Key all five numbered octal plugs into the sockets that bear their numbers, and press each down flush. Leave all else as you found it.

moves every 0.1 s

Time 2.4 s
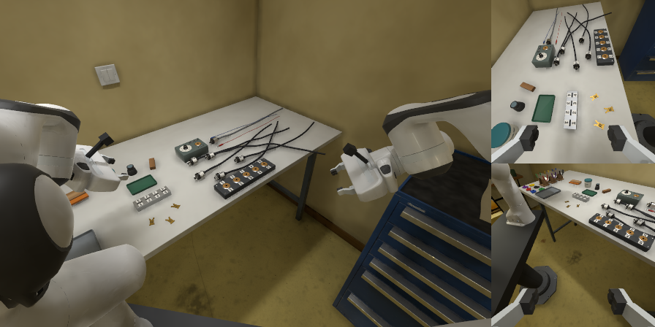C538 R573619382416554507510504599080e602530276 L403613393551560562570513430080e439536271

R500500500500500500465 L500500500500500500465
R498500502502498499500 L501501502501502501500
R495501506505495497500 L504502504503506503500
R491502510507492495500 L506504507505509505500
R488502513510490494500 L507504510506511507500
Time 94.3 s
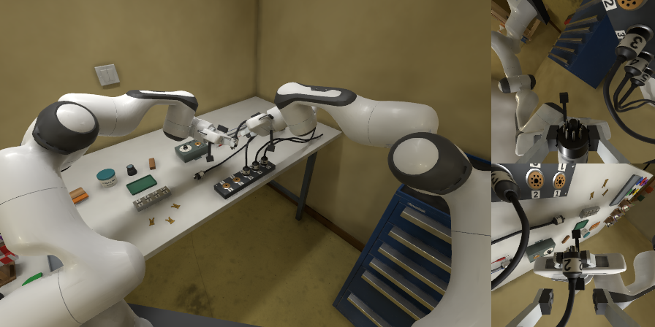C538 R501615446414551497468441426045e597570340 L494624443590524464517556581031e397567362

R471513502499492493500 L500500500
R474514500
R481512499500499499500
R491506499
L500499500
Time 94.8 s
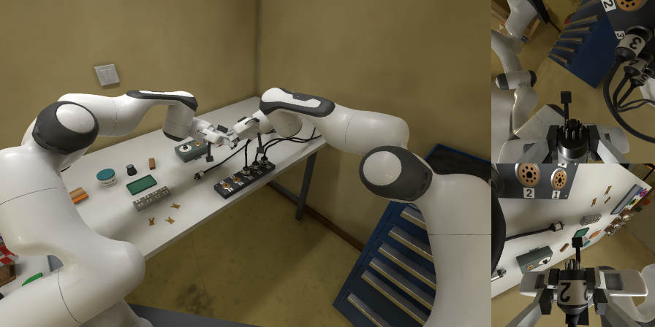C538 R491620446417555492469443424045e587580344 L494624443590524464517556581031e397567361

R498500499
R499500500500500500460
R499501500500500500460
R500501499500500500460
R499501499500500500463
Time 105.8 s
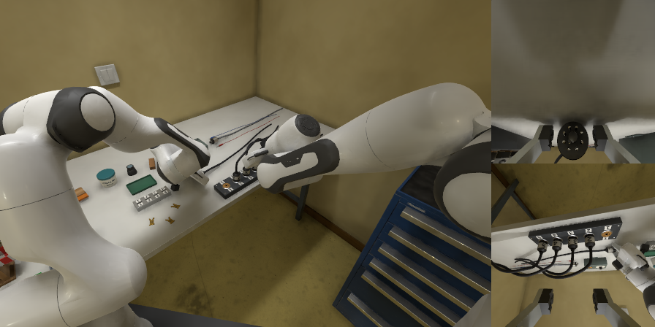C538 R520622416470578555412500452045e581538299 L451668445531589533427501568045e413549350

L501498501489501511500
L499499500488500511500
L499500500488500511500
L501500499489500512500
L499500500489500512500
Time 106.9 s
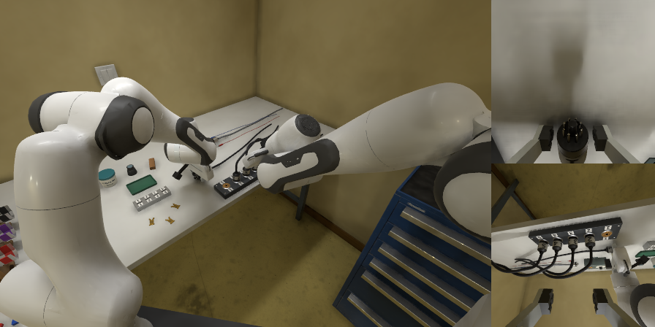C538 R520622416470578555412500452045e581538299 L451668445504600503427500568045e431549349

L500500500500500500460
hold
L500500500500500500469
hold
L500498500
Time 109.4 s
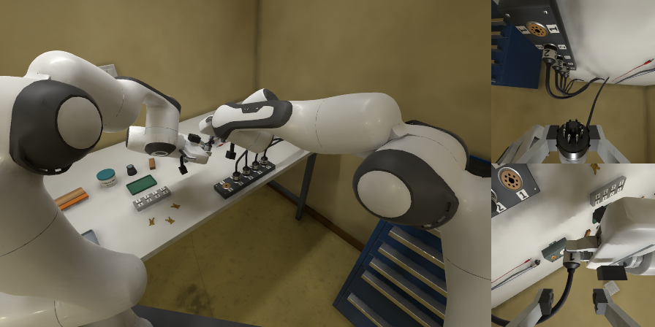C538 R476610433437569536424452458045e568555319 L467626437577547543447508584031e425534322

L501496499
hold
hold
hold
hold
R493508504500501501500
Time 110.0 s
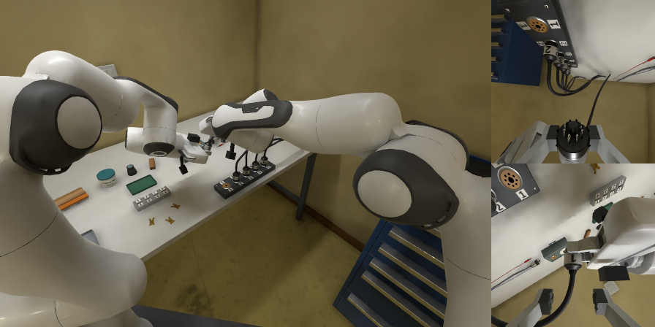C538 R476610432437568536424452457045e568555319 L467626437578546543448509585031e424533321

R486516508500501503500
R481523510500500503500
R481520511501500503500
R483516508
R488512506
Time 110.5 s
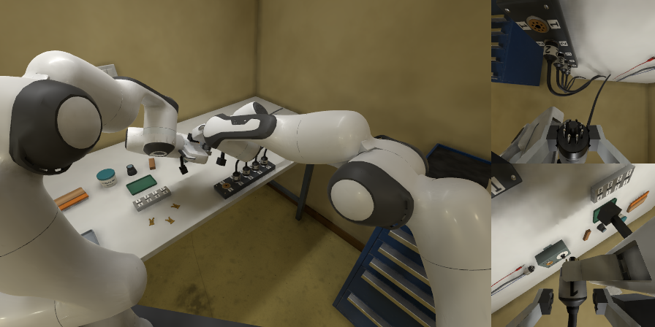C538 R467621438434566536425449458045e563566326 L467626437578546543448509585031e425534321

R494505503
hold
R499500499
R499500500500500500460
R499500500500500500460
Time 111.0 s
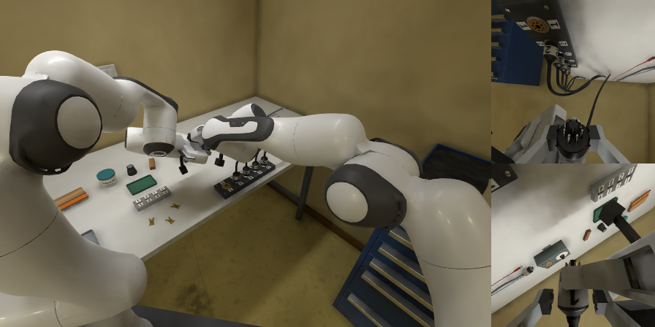C538 R466622438434565537426448458045e562568327 L467626437578546543448509585031e424533321

R500500500500500500460
R500500500500500500460
R500500500500500500490
R499500500500500500490
R499500500500500500490 L500500500500500500510
L501500500500500500508
L501500500
R500500500
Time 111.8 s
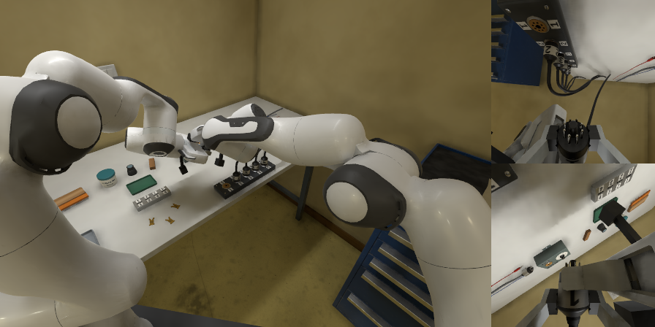C538 R465622438434565536426448458031e562568327 L467626437578546543448509585036e424533321

hold
hold
R501499500501499500500
R500499500503495502500 L500500500498505498500
R500499500505490504500 L500500499495511497500
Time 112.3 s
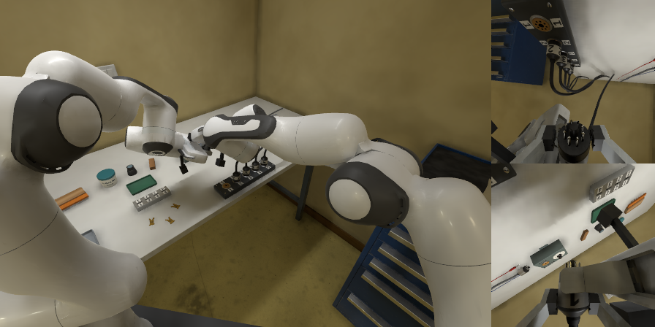C538 R465621438430563535429448452031e563568328 L467626437581545538453512587039e424534322

R500501500506488504500 L499501499494513497500
R500500499506487505500 L500499499494514496500
R499499499506487505500 L499500499494514496500
R500499501506488505500 L498501499495513497500
R500499500505487505500 L499500498495513496500
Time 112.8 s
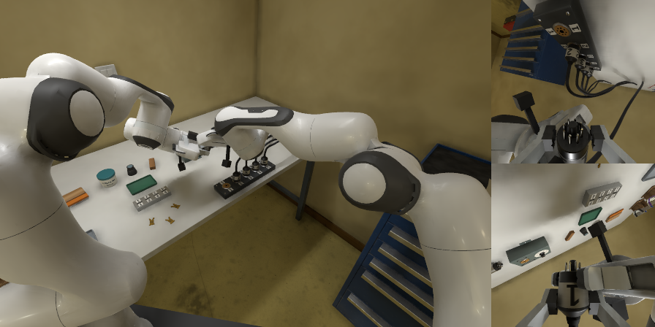C538 R465621438418553523448450431031e570571334 L467626436590543510478524595039e419537331

R500499500505488504500 L500500499495512496500
R501500500503493503500 L499501500496508498500
R500499499
hold
L500500500500499500461
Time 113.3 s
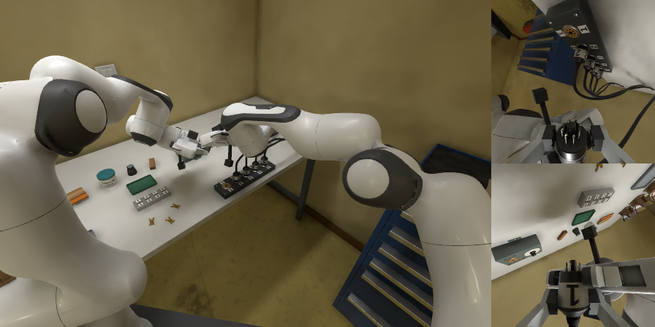C538 R465621438415549517457451425031e573573336 L467626436591540499488529595039e417540336

L500500500
hold
hold
hold
hold
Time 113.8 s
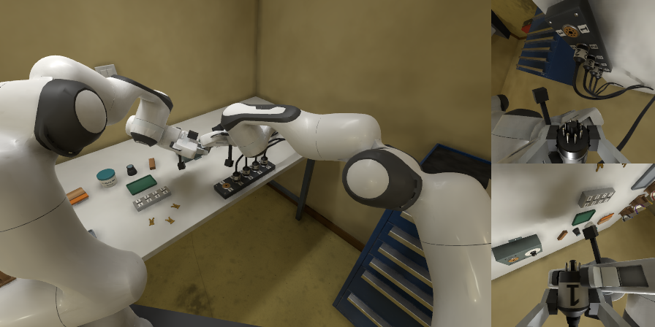C538 R465621438415549518456451425031e573573337 L467626436591540500487529595031e417539335

R500500500501500500510
R500500500501500500508
hold
hold
R500501500499501499500 L501500500501500500500
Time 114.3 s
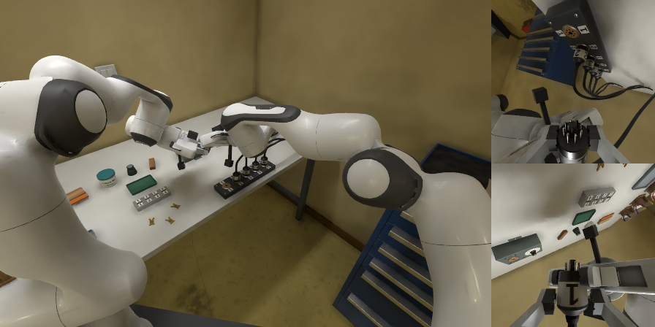C538 R465621438415549518456452424039e573573336 L467626436591541500487529595031e417539336

R500501500497505498500 L501500500503495502500
R500500500495510496500 L500500501505490504500
R500499499494512495500 L500498501507488504500
R500500501494513495500 L500499501507487505500
R501502501495513495500 L500500501506487505500
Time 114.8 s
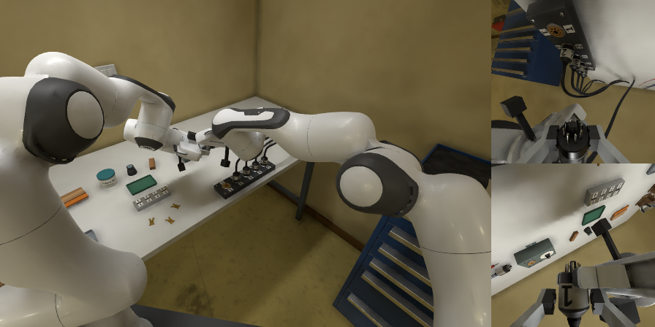C538 R465622438423557529439448441039e568570333 L467626436586546522467518593031e421536328

R500500500495512495500 L500500501506487505500
R500500500494512495500 L499500501506487505500
R500500500495512495500 L500500500506489504500
R500499500497508497500 L500500500504493503500
hold
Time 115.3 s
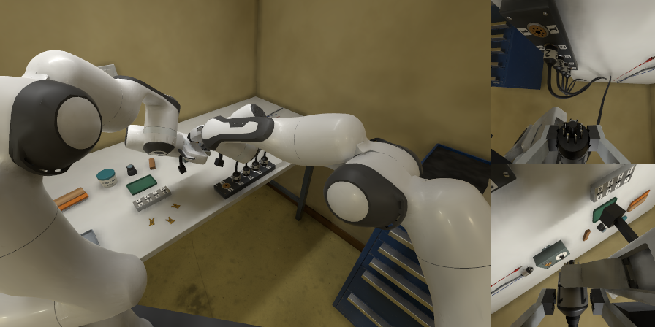C538 R465622438434565537425448458039e562568327 L467626437576549542449506586031e425533321

hold
R500500500501499500461
hold
R500501500500500500500
hold
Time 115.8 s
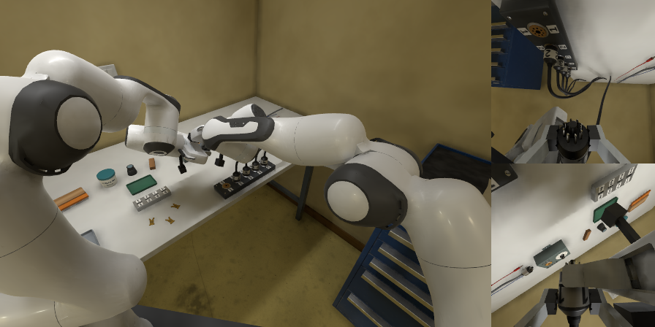C538 R465622438434565537426448457031e562568327 L467626437577549542449506586031e425533321

hold
R500500500
L500499500500500500514
hold
hold
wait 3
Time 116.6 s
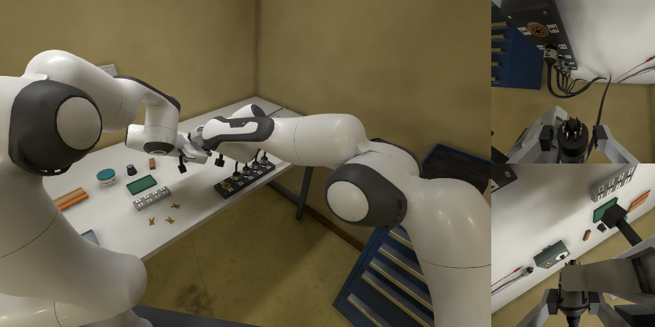C538 R465622438434565537426448457031e562568327 L467626437577549542449506586045e425533321

L498500499
L491495495
R501500499501500499500 L481489490
R505504495503500496500 L472484483
R510510490506499493500 L466483479
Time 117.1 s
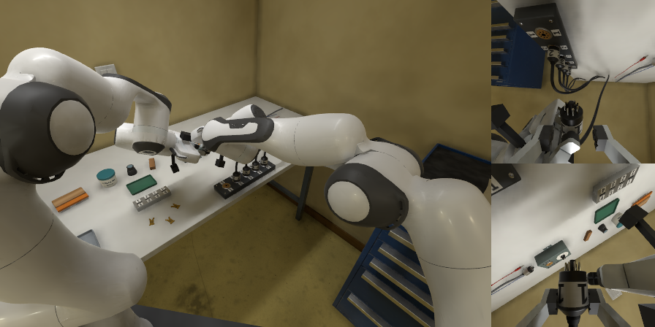C538 R466623437435566538424451456031e562567326 L459622432577549542449506586045e425532314

R514516485508499490500 L467486478
R518520483510499487500 L471492479
R519522481511499486500 L478496483
R520521480511499486500 L485497488
R520522481511499486500 L492499494
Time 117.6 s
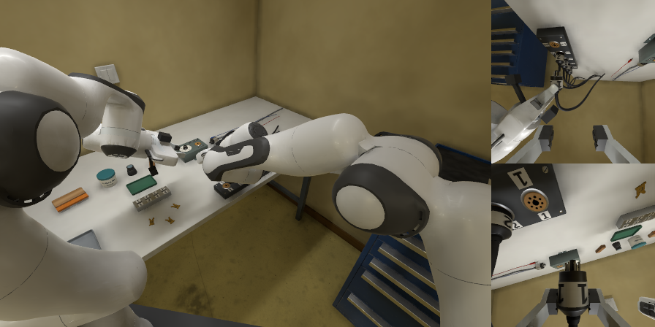C538 R476633428450571549418478447031e561559319 L445617422577549542449506586045e427530302

R519523483511499486500
R514527491508499489500
R509530501505500493500
R505528507503500496500
R500519507
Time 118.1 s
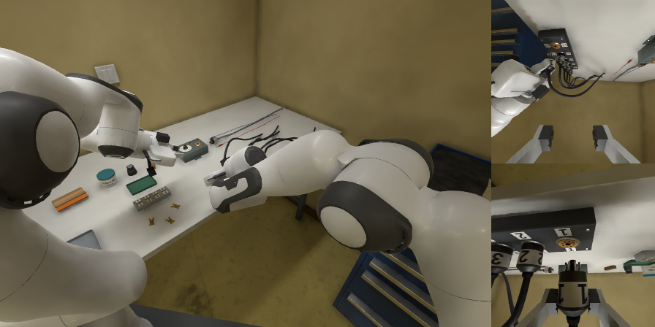C538 R483648424462572557417500445031e554562316 L444617422577549542449506586045e427530302

R500508505
R501503502
hold
hold
hold
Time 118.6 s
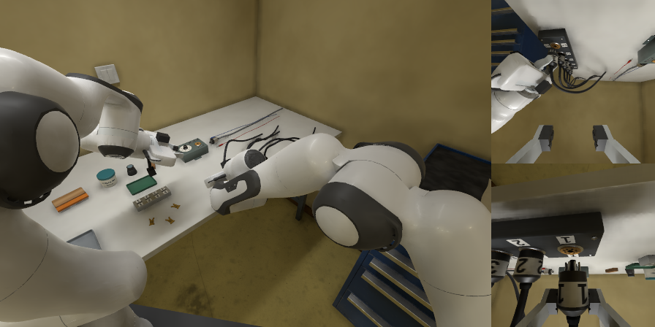C538 R483650426462572558417500445031e554564318 L444617422577549542449506586045e427530302

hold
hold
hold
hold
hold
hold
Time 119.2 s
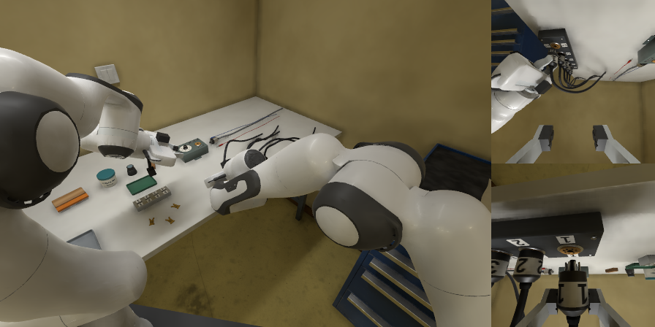C538 R482650425462572558417500445031e554564318 L444617422577549542449506586045e427530302

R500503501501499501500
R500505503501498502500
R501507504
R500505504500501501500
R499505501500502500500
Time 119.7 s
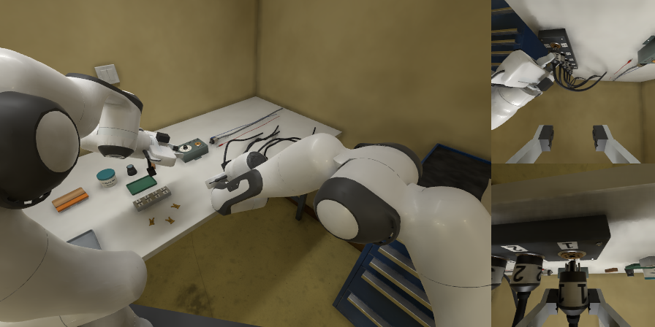C538 R482653427460571558417499444031e555566321 L444617422577549542449506586045e427530302

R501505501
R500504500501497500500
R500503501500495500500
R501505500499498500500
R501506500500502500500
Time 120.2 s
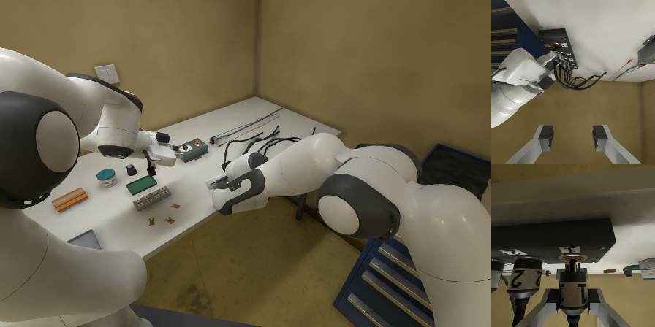C538 R482654427458571557419499442031e557567323 L444617422577549542449506586045e427530302

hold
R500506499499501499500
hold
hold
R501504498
